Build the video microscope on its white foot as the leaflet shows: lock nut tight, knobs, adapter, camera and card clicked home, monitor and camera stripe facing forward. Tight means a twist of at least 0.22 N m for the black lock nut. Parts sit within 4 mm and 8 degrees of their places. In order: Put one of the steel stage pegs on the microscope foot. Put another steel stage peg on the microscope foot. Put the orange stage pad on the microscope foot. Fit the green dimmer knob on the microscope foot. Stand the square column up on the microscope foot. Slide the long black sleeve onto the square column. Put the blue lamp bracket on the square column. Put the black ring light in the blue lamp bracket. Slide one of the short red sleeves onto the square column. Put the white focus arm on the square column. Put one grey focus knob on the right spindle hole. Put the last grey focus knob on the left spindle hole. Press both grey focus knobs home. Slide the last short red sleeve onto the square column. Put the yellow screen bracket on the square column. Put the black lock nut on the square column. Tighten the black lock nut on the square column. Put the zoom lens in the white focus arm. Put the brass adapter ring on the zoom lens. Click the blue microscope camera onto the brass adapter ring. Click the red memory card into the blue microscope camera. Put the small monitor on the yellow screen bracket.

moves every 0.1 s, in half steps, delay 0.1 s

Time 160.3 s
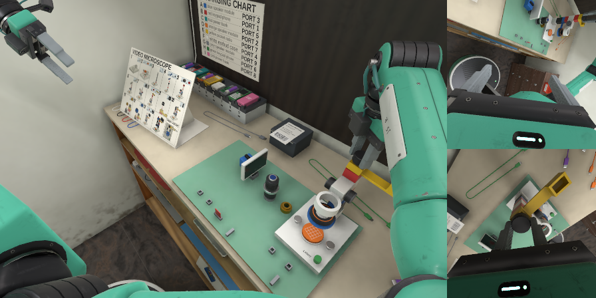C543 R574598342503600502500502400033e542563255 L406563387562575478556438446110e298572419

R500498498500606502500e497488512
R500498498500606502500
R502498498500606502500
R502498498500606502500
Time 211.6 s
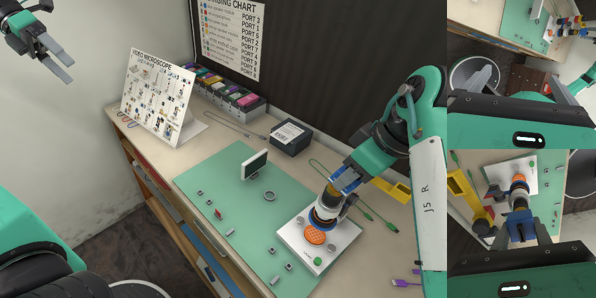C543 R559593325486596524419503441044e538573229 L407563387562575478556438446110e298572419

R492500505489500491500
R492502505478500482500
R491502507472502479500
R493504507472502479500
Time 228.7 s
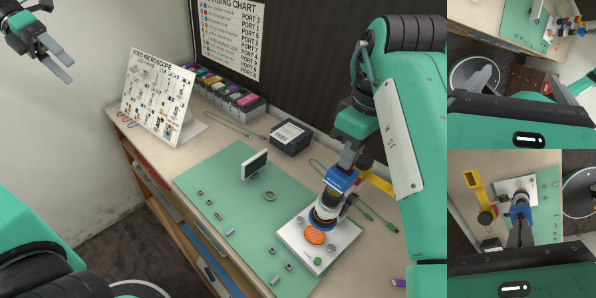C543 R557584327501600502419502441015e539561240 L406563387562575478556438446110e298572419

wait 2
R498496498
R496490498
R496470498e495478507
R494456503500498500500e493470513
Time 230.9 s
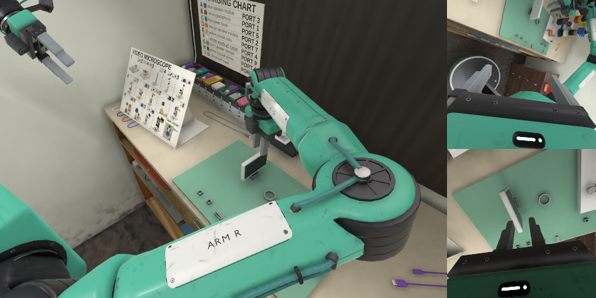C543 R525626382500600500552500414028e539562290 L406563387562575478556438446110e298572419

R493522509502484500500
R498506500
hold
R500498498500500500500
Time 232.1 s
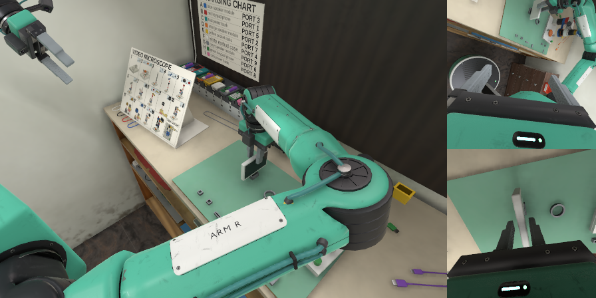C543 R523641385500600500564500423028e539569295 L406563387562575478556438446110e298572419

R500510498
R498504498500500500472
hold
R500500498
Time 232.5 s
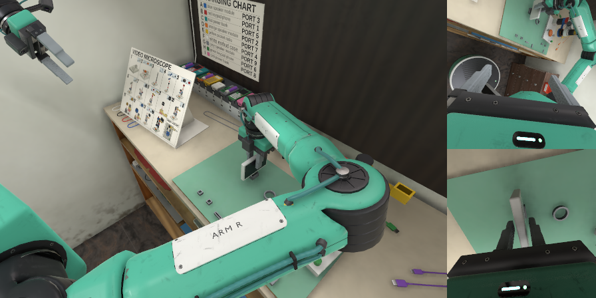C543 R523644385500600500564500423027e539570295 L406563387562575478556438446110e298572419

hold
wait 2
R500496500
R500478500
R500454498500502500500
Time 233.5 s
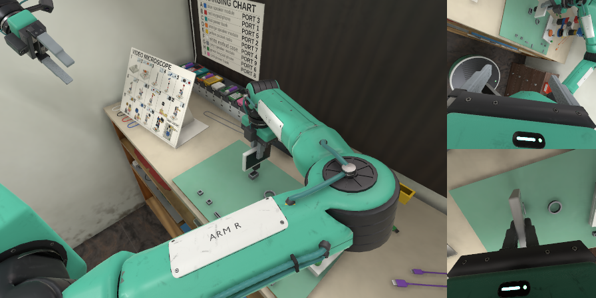C543 R526632385500600502554501416014e539565292 L406563387562575478556438446110e298572419

R597434482508558501500e505484465
R604444479508558501500e503488472
R606446479510558499500
R604446479510558499500
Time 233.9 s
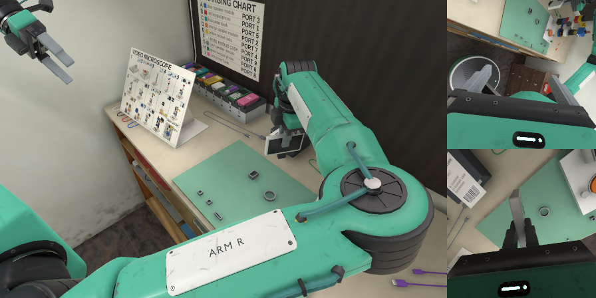C543 R546618381502600507513507401014e540561284 L406563387562575478556438446110e298572419

R604446475510558501500
R601444468510558503500
R589442449511558505500
R573440428511558505500
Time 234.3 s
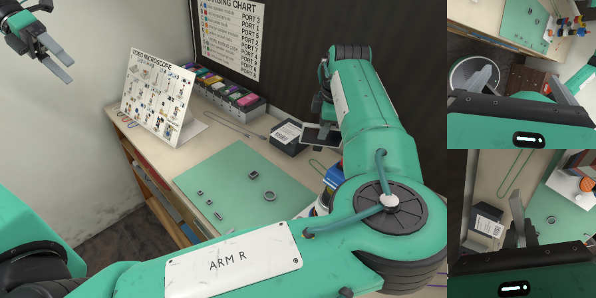C543 R569606375505599513468514406014e540560279 L406563387562575478556438446110e298572419

R551442410513556505500e502488425
R532442400513554505500e501494413
R520444395509546505500e499506414
R515448394507536505500e498510418
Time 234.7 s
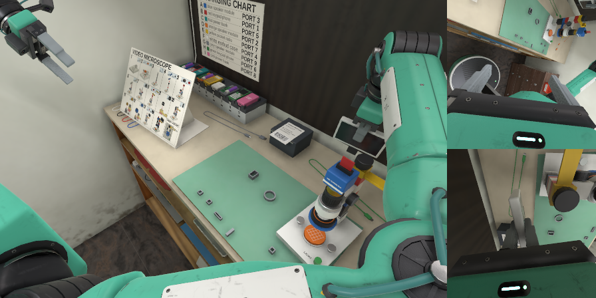C543 R582594357508598520431520430014e541558262 L406563387562575478556438446110e298572419

R515448392502520504500
R513450392
R510458402
R510470419
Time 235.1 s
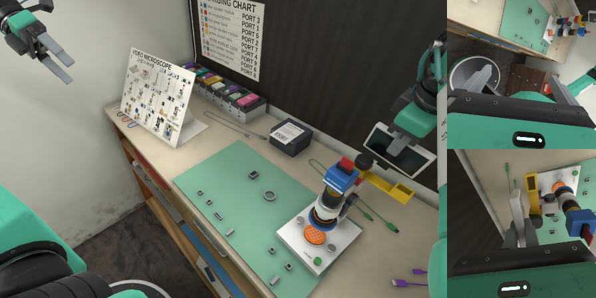C543 R586583333509597522420520444014e540562244 L407563387562575478556438446110e298572419

R506488445
R503504468
R498506484
hold
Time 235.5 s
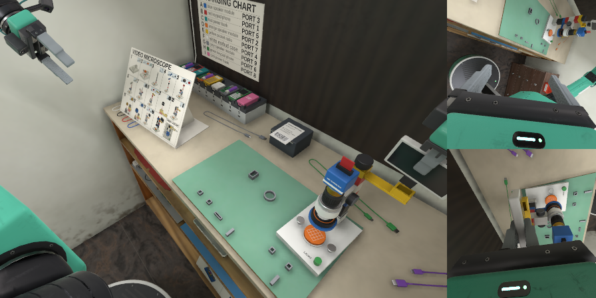C543 R588581320508597521420519444014e539566236 L407563387562575478556438446110e298572419

hold
hold
hold
R496500500502500500500
R494506501
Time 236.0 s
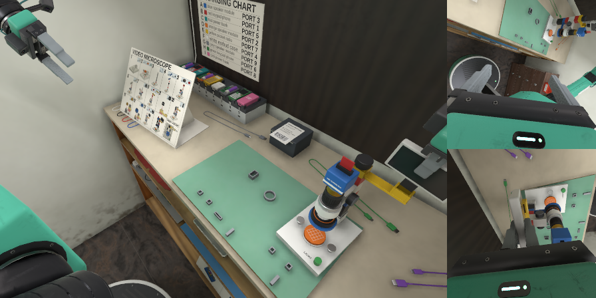C543 R588581319508597521420519443014e539566235 L407563387562575478556438446110e298572419

R496506498502498498500
R496504498
R495502494
R497500492498502500500
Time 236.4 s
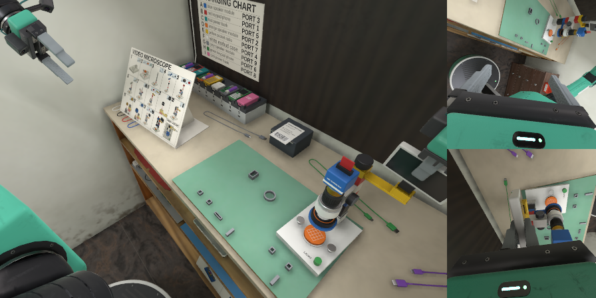C543 R587583319509597522421521443014e539568234 L407563387562575478556438446110e298572419

R498500500490502505500
R501502508479500508500
R501504514473500509500
R499504514475500507500e502462556
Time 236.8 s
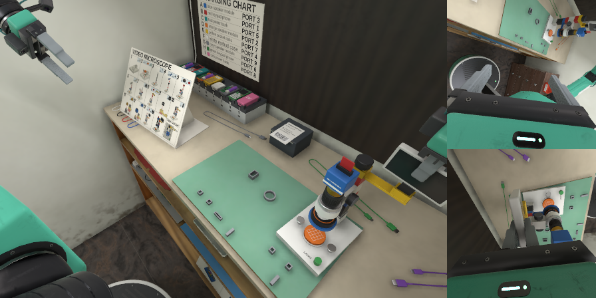C543 R588584320506599515420513442014e540565238 L407563386562575478556438446110e298572419

R499508508484500504500
R498510502
R498510500
R498506500
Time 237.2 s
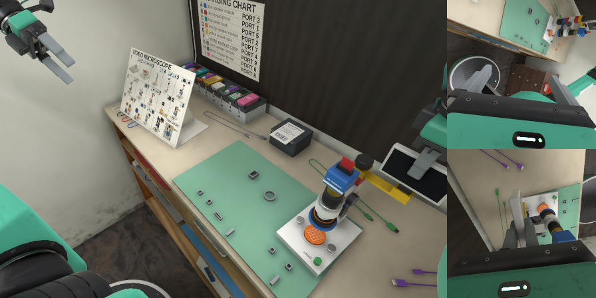C543 R589587322502600502419503441014e540560245 L406563387562575478556438446110e298572419

R496502500
hold
hold
hold
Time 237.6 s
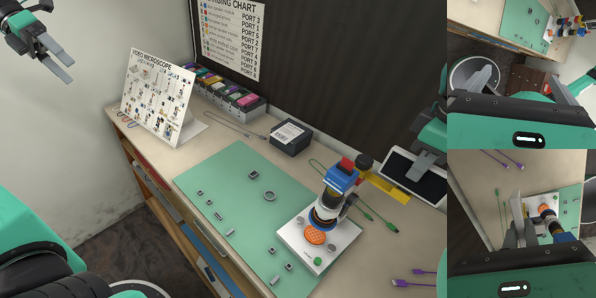C543 R589588322502600502419503441014e540561245 L407563387562575478556438446110e298572419

R498498498500500500514
hold
hold
hold
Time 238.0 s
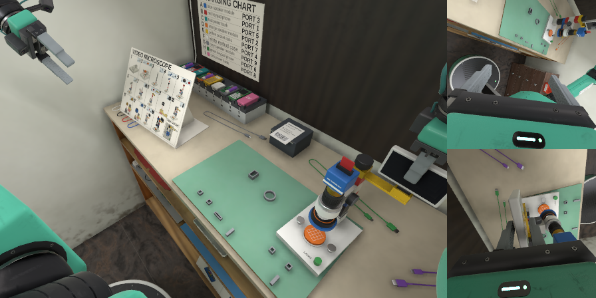C543 R589588322502600502419503441028e540561245 L406563387562575478556438446110e298572419

hold
R496494500
R496484498
R496466498
R496454498
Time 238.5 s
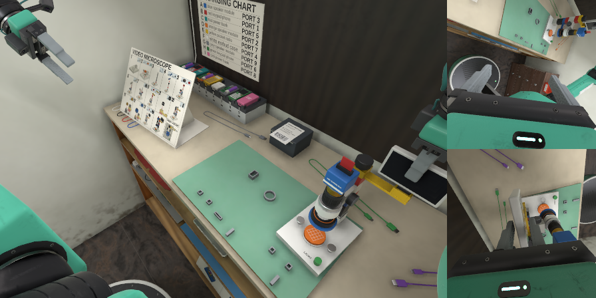C543 R589586322502600502419503441028e540560246 L407563387562575478556438446110e298572419

R496450498
R491448495
R485440489
R469436475
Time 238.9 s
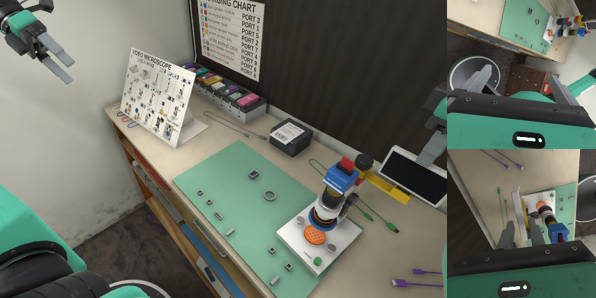C543 R588575321502600502419503441028e539557248 L407563387562575478556438446110e298572419

R449436457e484478465
R441446450e477470450
R449462457e478472458
R467480473e485482473
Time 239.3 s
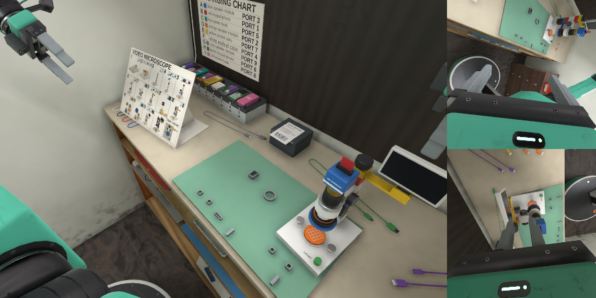C543 R577563313503600503419504441028e536552241 L406563386562575478556438446110e298572419

R485494489e493490491
hold
hold
hold
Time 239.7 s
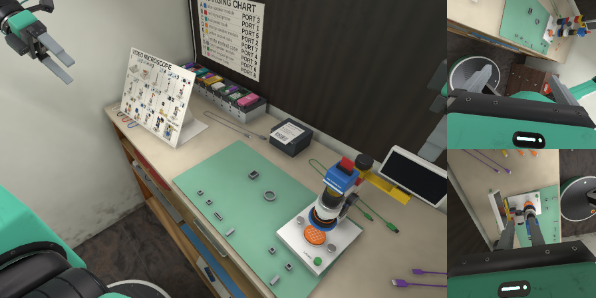C543 R575562311502600502419503441028e534549237 L407563387562575478556438446110e298572419

hold
hold
R496496498
hold
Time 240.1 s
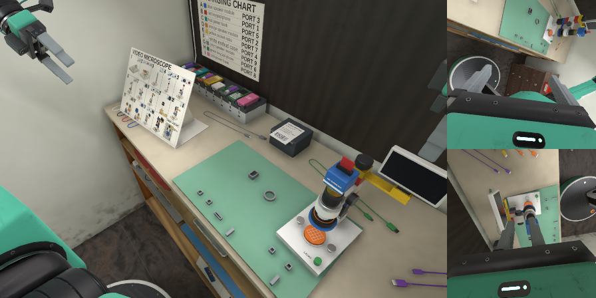C543 R575561311502600502419503441028e534549237 L406563387562575478556438446110e298572419

R498496498
hold
hold
hold
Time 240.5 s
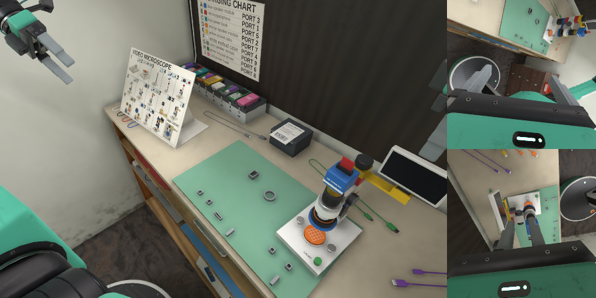C543 R575561311502600502419503441028e534549237 L406563387562575478556438446110e298572419

hold
hold
hold
hold
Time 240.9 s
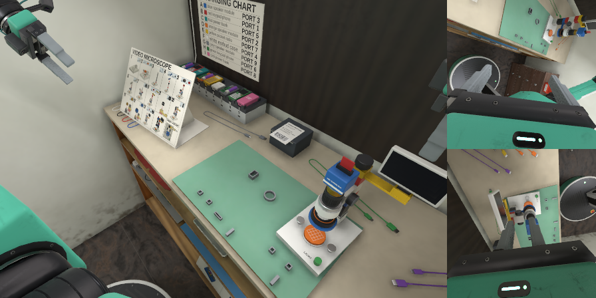C543 R575561311502600502419503441028e534549237 L406563387562575478556438446110e298572419

done
